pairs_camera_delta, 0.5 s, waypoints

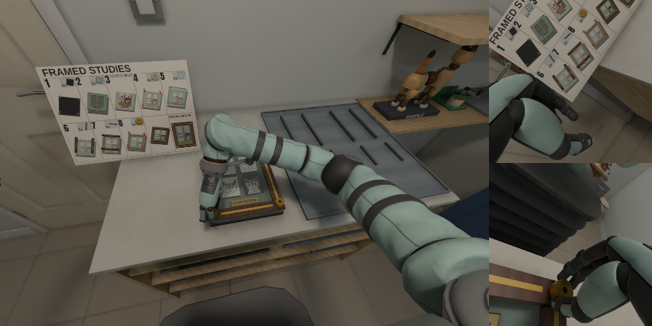R -79 125 483, -3 67 74, -31 70 -64, 16, tips 11 25 104, 20 53 105, 4 54 105. L -516 56 374, -2 64 77, -5 76 -64, 11, tips 13 -23 104, 13 -56 105, 6 -36 62. Base. Head -12 42. Camera 512, 3 -65 -76

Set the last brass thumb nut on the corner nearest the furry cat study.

R: position x=+0 y=+2 z=+2 rotation rx=-0.3 ry=+4.9 rz=+5.7 grip=-15 thumb thumb_x=+3 thumb_y=+18 thumb_z=-6 index index_x=-2 index_y=-10 index_z=-3 middle middle_x=+0 middle_y=-9 middle_z=-4 | L: position x=+0 y=+0 z=+0 grip=-1 thumb thumb_x=+0 thumb_y=+0 thumb_z=+0 index index_x=+0 index_y=+0 index_z=+0 middle middle_x=+0 middle_y=+0 middle_z=+0 | base forward=+0 left=+0 turn_left=+0.0
